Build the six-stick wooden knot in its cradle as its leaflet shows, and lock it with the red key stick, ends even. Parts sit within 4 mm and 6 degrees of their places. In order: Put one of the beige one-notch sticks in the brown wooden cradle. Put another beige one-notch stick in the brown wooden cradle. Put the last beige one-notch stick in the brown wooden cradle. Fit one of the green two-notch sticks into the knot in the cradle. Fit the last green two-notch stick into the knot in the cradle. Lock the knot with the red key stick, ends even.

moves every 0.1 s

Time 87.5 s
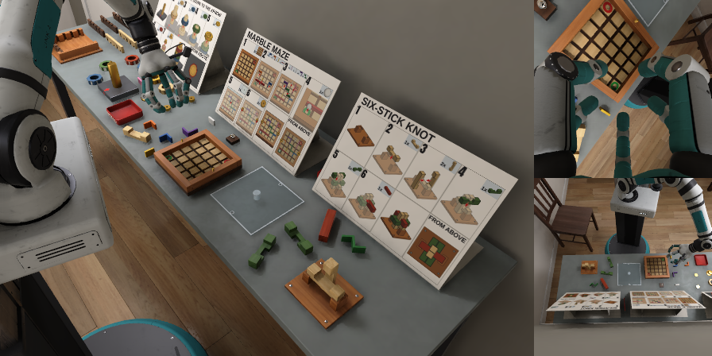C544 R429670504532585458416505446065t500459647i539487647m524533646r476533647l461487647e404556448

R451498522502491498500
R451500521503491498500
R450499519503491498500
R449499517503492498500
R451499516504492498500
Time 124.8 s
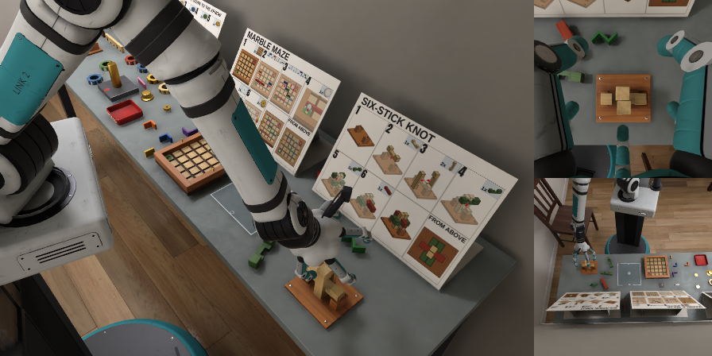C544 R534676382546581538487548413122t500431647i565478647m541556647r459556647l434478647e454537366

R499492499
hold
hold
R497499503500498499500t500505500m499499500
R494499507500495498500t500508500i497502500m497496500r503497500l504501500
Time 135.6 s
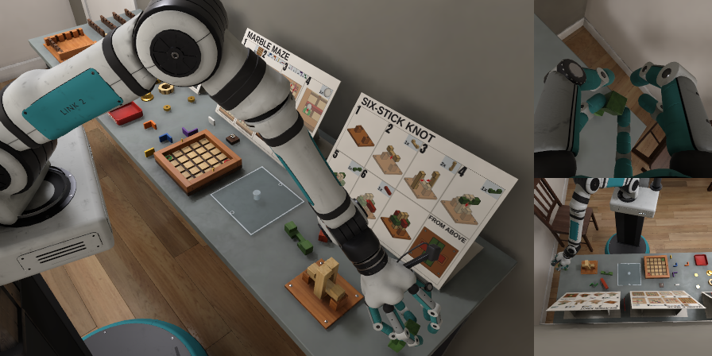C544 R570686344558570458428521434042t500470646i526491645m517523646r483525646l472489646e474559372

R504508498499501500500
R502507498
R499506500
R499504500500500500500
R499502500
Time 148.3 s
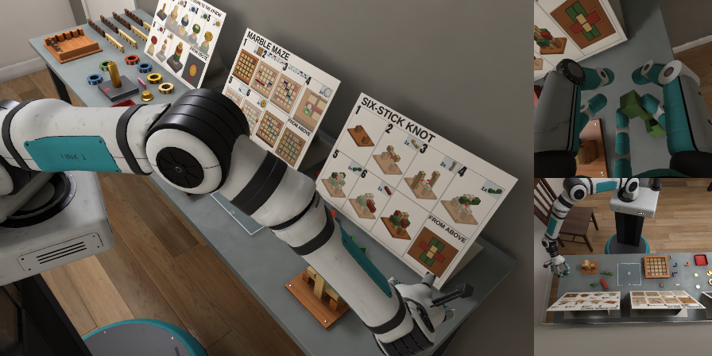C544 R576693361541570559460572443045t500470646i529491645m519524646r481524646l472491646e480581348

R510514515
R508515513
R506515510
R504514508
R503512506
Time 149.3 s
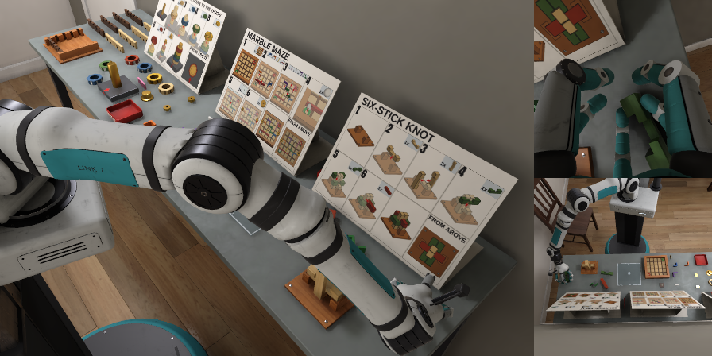C544 R582707369541570559460572443045t500470646i529491645m519524646r481524646l472491646e484594352

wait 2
Rt500499500i501500500m499501500r501500500l499500500
Rt500495501i505498501m502504501r498504501l495499501
Rt500490501i509497501m505508501r495508501l490497501
Rt500490501i510497501m505508501r495508501l489497501
Rr496506500
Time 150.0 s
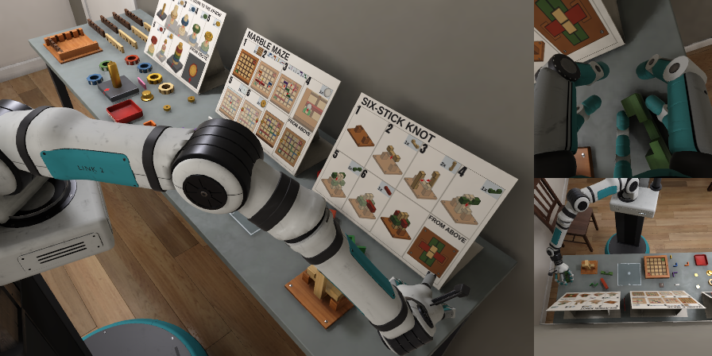C544 R582707369541570559460572443060t500461647i536488646m523531647r478530647l465489647e484594352

Rm502503500
hold
hold
R499497500
R499495500
R499490500
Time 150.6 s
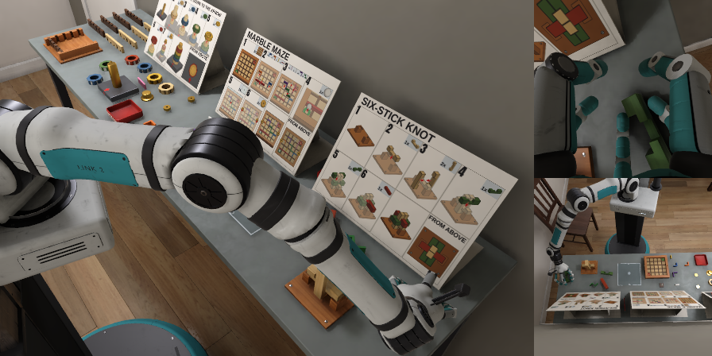C544 R582706369541570559460572443066t500459647i540487647m524533647r476533646l461488647e484593352

R499484501
R499477501
R498473501
R498474500
R499480500
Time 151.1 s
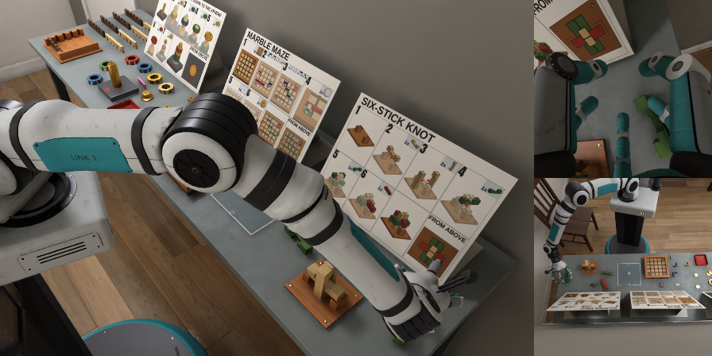C544 R582695369541570559460572443066t500459647i540487647m524533647r476533646l461488647e482584353

R499488500
R499494500
hold
hold
Rl499499500
Rt500493502i510497502m504506502r496506502l489496502
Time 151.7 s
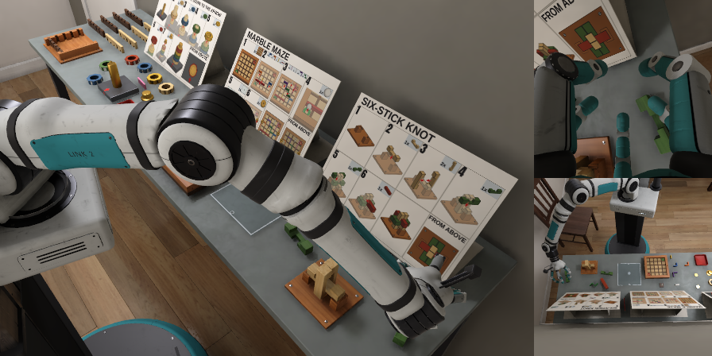C544 R582692369541570559460572443066t500459647i540487647m524533647r476533646l460487647e481582353

R499499501t500478504i531490503m513518504r487518504l464488502
Rt500462502i558481492m522531502r479529502l448483495
Rt500463499i556482486m523532498r478530499l446482486
Rt500472496i538487484m517523496r483524496l460487481
Ri518494489
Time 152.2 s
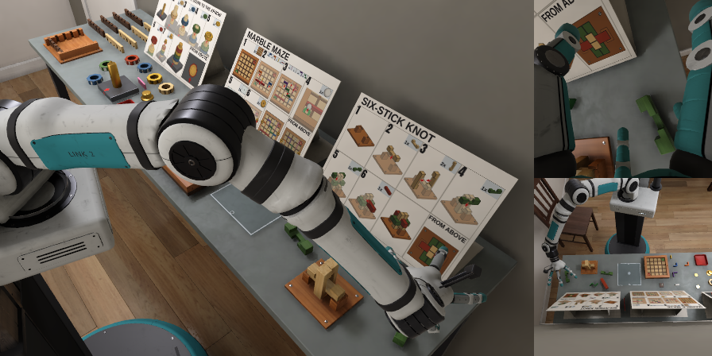C544 R582692369541570559460572443144t500419649i597469641m547565649r454564649l404469642e481582353

Ri512496491l488496490
Rt500499499
Rt500503500m499499500r501499500
R498499500500500502500t500506500m497496500r503496500
R496499499499500505500t500509500m495494500r505493500
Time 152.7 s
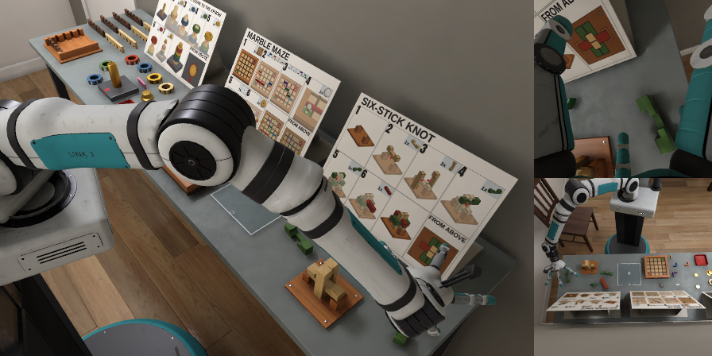C544 R582692369540570559459571443158t500413647i611464630m551571647r449571647l387463629e481582353

R495498499497500509500t500510499m494492499r506492499
R493498499494501513500t500509499m494492499r506491499
R491500498491503516500t500507500m494492500r506491500
R490500496488504518500t500506500m494492500r503496500
R489500494484505518500t500505500m497496500r503495500
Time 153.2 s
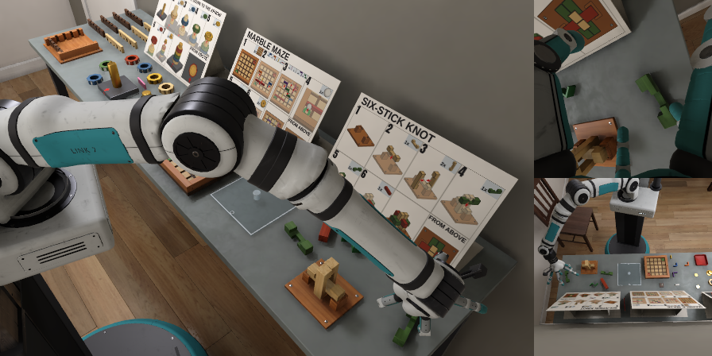C544 R578693367522585547441550437129t500427647i611464631m542558647r458558647l387463629e482581356

R490500494482507517500t500506500m498497500r503496500
R490501495481509515500t500498500m499498500
R490502496480509512500t500506501i499500501m494491500r506492501l503501503
R493500496481508509500t500499500i501500498m499499500r501499500l500501500
R495500497484506506500t500503500l500500499
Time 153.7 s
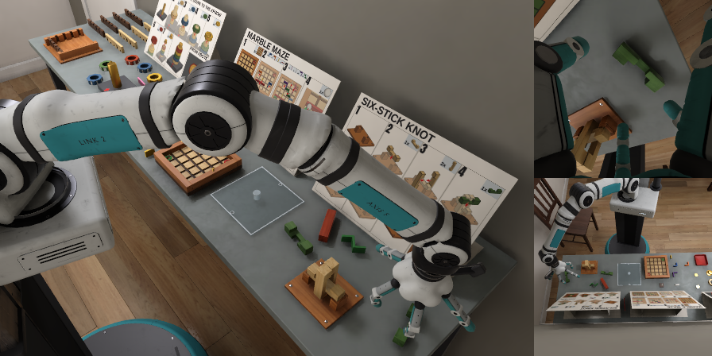C544 R573694363503599513423511437114t500432647i611464631m537551647r463552647l388464630e483580365

R496500498488504504500m502503500l499500499
R497499498492503502500i504499496l497499497
R498499499i504499496
hold
Ri504498496
hold
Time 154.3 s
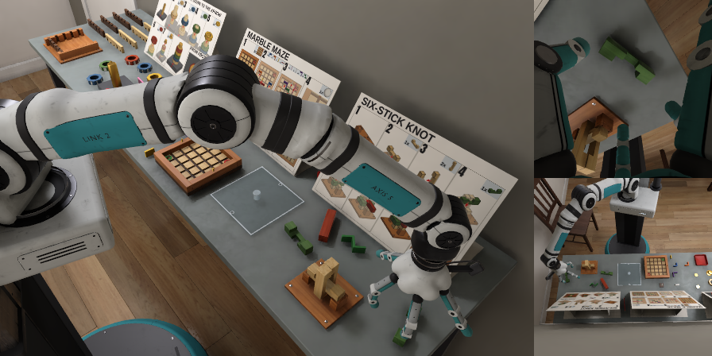C544 R572695362500600500420500440117t500433647i610465632m539554647r461554646l389464631e484580369

R499500501
R498504501i503499497
R498509501
R498516500500501500500
R499521501
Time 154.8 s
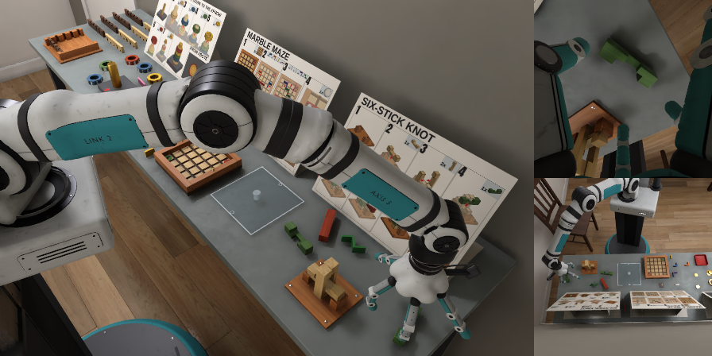C544 R571699362500600501420500441117t500433647i611464630m539554647r461554646l389464631e484583369

R499522501
R499520501
R499516500
R498513500
R498509500
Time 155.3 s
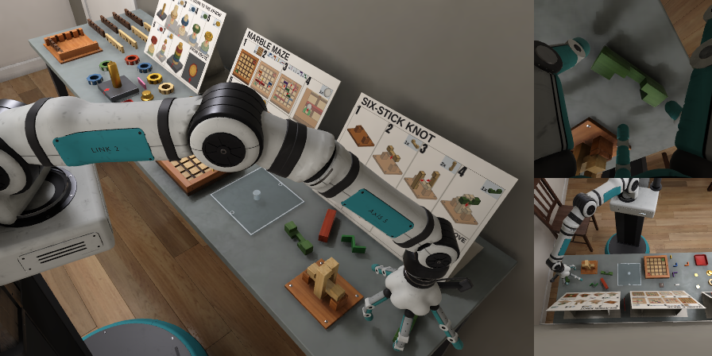C544 R571710362500600501419500441117t500433647i611464630m539554647r461554646l389464631e486591369

R499505500
hold
hold
R499499500
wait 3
Rt500504500i501500499m499498500r502497500l499499498
Rt500507500m496495500r504494500
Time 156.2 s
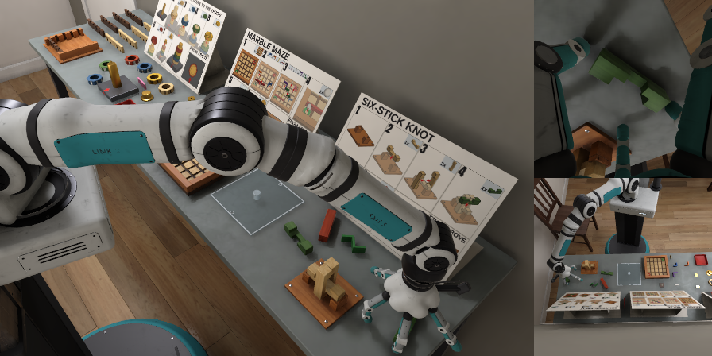C544 R571712362500600501419500441117t500433647i611464630m539554647r461554646l389464631e486592369

Rt500510500m495492500r506491500
Rt500509500i502499498m493491500r507491500l497499497
Rt500507500m494492500r503496500
Rt500505500m500500499r503496500
Rt500499500m498496500r502497500l497499497
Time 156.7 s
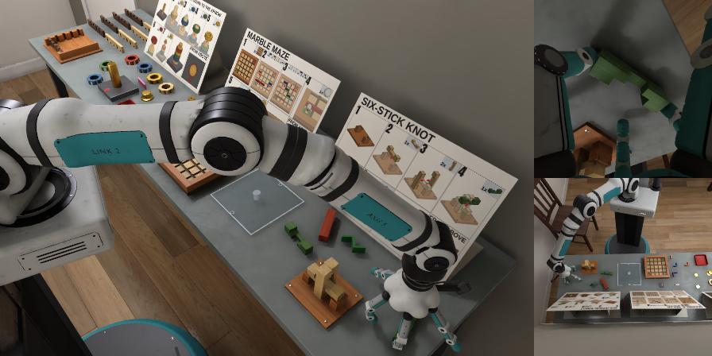C544 R571712362500600501419500441096t500443647i611464631m533547647r468544646l390464632e486592369

Rt500502499i498501502m496493499r504494499l500501500
Rt500502499i494502505m495491499r504495499l504502503
Rt500507499i492503507m495492499r504494499l506502505
Rt500508499r503496500l505501504
Ri494502505m496492499l503501502
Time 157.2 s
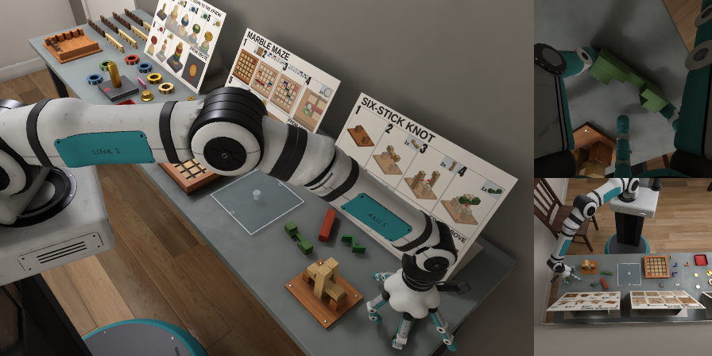C544 R571712362500600501419500441089t500443646i604466637m531546647r474536646l399467639e486592369

Rm497491499r501498500
R499498500r501499500
R499496500i498501501l503501502
R499491500m497490499l504501503
R499487500
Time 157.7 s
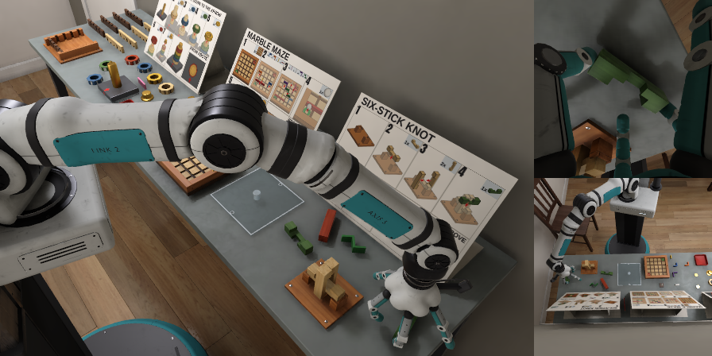C544 R571710362500600501419500441088t500443646i599468640m532545647r474535646l401468641e486591369

R498480500i496501502l501500501
R498472501500501500500i495502503m497490499l498499499
R494466503i494502503
R489462505500502500500i495501503
R483460508500504499500i496501502
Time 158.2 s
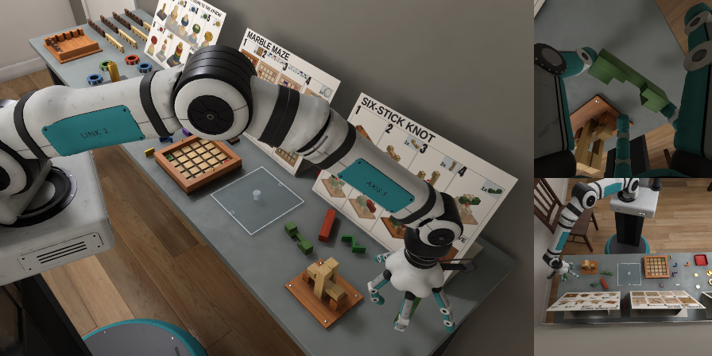C544 R569695363501600501418501442088t500443646i594470643m532545647r475535646l401468641e483577369

R475462512500505499500i496501502
R468467515500506499500
R462475517500507500500
R457485517500508501500
R455495517500509501500
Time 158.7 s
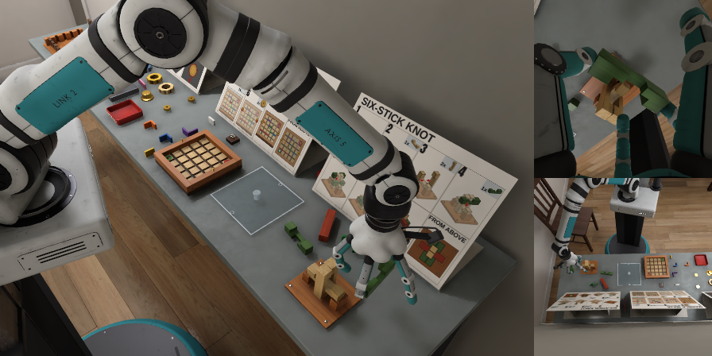C544 R549680372502600500411502454088t500443646i590471645m533545647r475535646l401467640e470553373

R459504515500508502500
R466511512500506502500
R476517508500505502500
R485521504
R492522502501501501500
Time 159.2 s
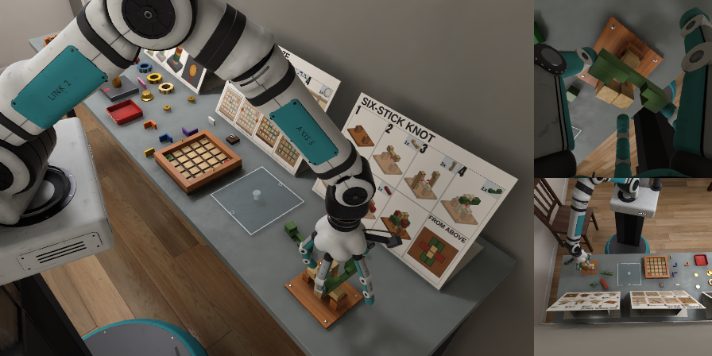C544 R535689377500600500407500463088t500443646i590471645m533545647r475535646l401467640e467549376

R496519500
R498514499
R499509499
R499505500
hold
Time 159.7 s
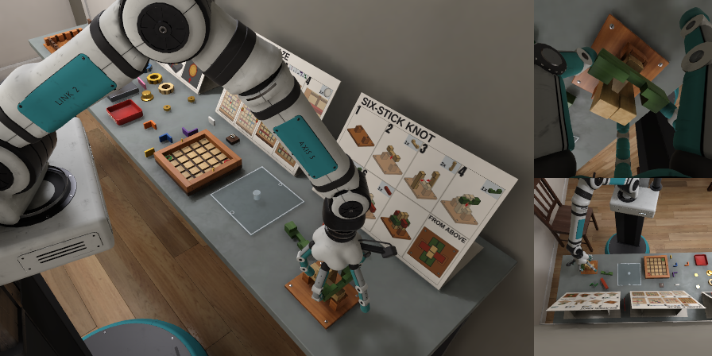C544 R534695377499600501407500463088t500443646i590471645m533545647r475535646l401467640e470553376

hold
Ri499500500m498490499l501500500
hold
Rm497490499l501501501
Rl504502502
R500499499
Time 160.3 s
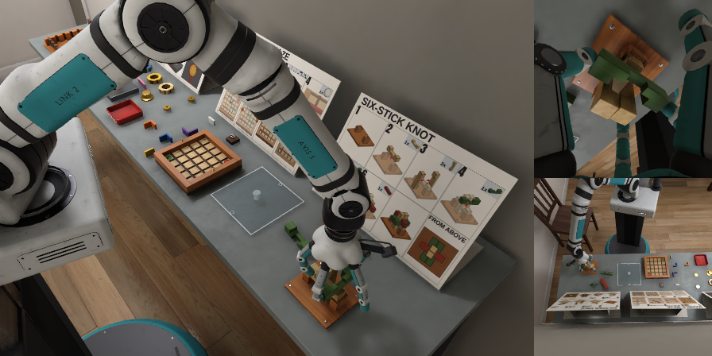C544 R534695377500600501407500463088t500443646i589471645m534544647r475535646l402468641e470553376

Rl501500501
R499499499l503501501
hold
Rl497499498
hold
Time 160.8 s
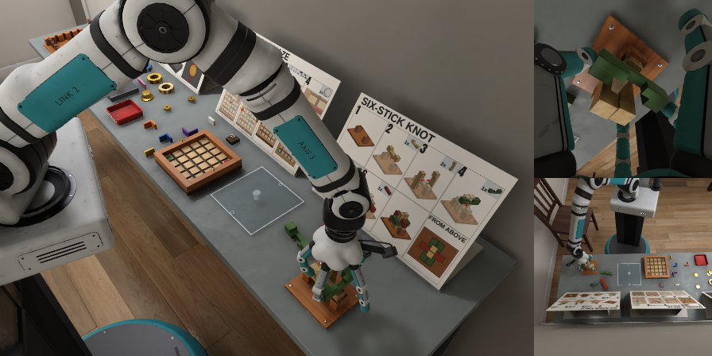C544 R535695377500600501407500463088t500443646i589471645m534544647r475535646l409471646e470553376

R499500500500499499500
R499500500500498499500
R499500501500496500500
R499500501501494500500
R499501501501493500500
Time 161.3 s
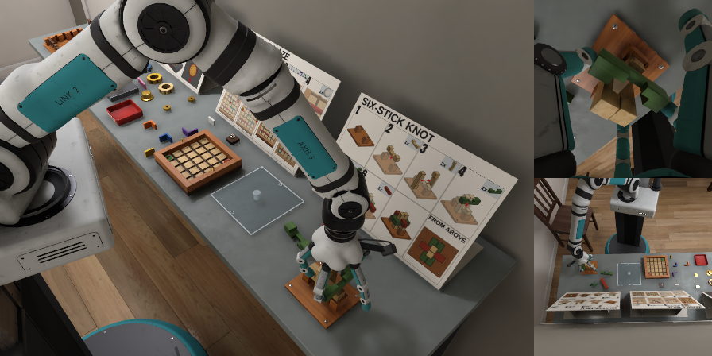C544 R534695378500600501409500458088t500443646i589471645m534544647r475535646l400468640e470553376

R499501501501493500500
R499500502501495500500
R499499501501497499500
R497499502m495491499
R496499503500500500500
